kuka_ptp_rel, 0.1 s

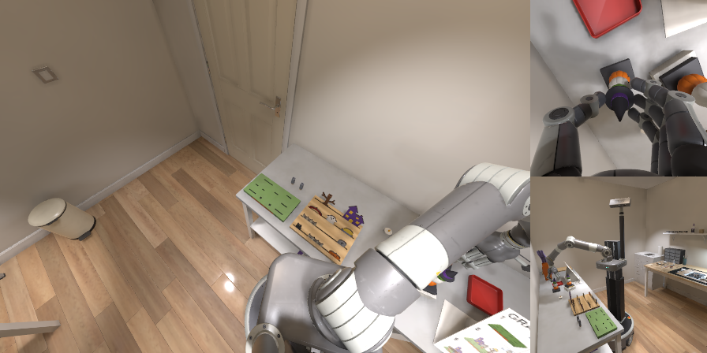R joints 39 65 -36 73 23 64 130, 399 -582 147, 0 0 -100, -65 76 0, 46, tips 0 -34 176, 30 28 178, 0 35 179, -30 29 178. Torso joints 902. Base. Camera 11 174 961, 56 14 -81, 25 -97 0

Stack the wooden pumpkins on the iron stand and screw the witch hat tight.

PTP_REL {A1 -0.37, A2 0.32, A3 -0.79, A4 -0.03, A5 0.77, A6 0.39, A7 2.97}
GRIP(31.6)
SET_index({index_x 0.0, index_y 1.6, index_z -0.1})
